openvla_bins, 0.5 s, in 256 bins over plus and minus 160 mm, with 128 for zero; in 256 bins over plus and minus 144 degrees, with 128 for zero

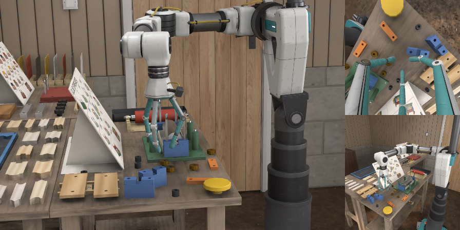R -32 89 1665, 3 97 24, -97 9 -23, 44, tips 0 -29 200, 24 14 199, -24 14 199. Base. Camera 588, -2 -97 -24

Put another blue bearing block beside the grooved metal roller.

125 148 111 128 117 125 64 128 128 128 128 128 128 128 128 128 128 128 128
